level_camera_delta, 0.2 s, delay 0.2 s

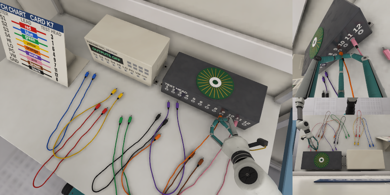R 310 665 225, 8 60 79, -6 80 -60, 5, tips 0 -4 198, 9 6 199, -10 6 198. Base. Camera 724, 0 89 45, 100 0 0

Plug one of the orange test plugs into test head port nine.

R503501507500500500495t500506498i489492495m511494496 B500500500
